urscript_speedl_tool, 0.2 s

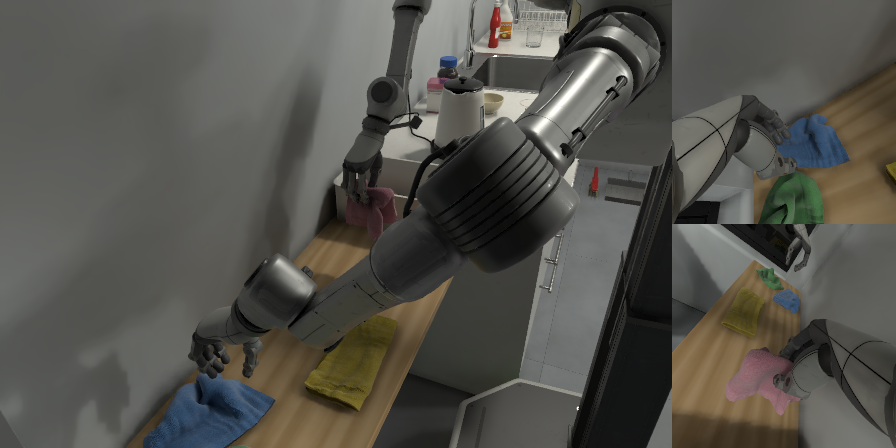R 36 611 1074, 1 100 2, -64 2 -77, 12, tips 17 39 133, 25 66 135, 6 67 136, -11 66 131. L -204 635 586, -3 100 1, 93 3 -38, 31, tips 15 -27 134, 25 -75 135, 6 -74 135, -11 -75 131. Camera 818, -3 54 84, 100 6 0

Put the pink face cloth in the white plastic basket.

speedl(in_tool([-0.015, -0.080, -0.101, 0.04, 0.02, 0.43]), a=5) # right
rq_move(255) # right
set_thumb([0.000, 0.000, 0.000]) # right
set_index([0.000, 0.000, 0.000]) # right
set_middle([0.000, 0.000, 0.000]) # right
set_ring([0.000, 0.000, 0.000]) # right
speedl(in_tool([-0.001, 0.000, 0.000, 0.00, 0.00, 0.00]), a=5) # left
rq_move(179) # left
set_thumb([0.000, 0.000, 0.000]) # left
set_index([0.000, 0.000, 0.000]) # left
set_middle([0.000, 0.000, 0.000]) # left
set_ring([0.000, 0.000, 0.000]) # left
